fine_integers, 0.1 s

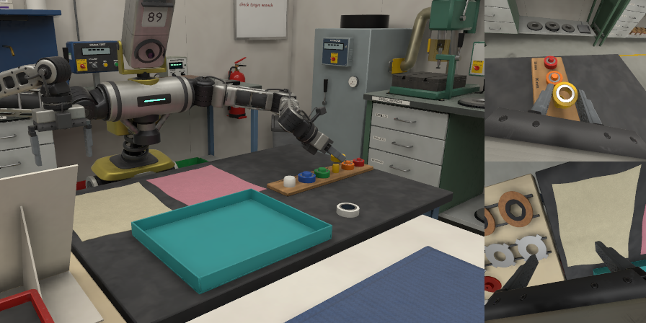R 309 -348 166, 0 0 -100, 0 100 0, 110. L 513 435 72, 30 74 -60, 93 -37 0, 45. Base. Camera 1395 -621 473, -76 58 -30, 61 80 0
30924,-34790,16559,8,-31412,3,11000,51336,43472,7237,-20173,-13660,-10048,4473,0,0,0

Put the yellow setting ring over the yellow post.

30932,-34793,16581,10,-31418,8,11000,50626,43478,6976,-19977,-13897,-9943,3480,-7,0,-1
